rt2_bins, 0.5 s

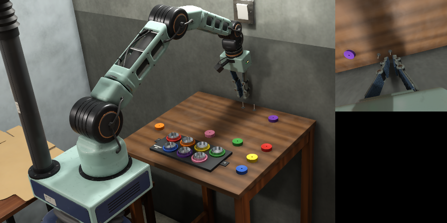R 741 12 65, 24 0 -97, -1 100 0, 14. Base. Camera -661 -924 882, 64 61 -46, 65 -76 -11

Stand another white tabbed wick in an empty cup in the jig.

0 129 128 108 128 128 128 229 128 128 128
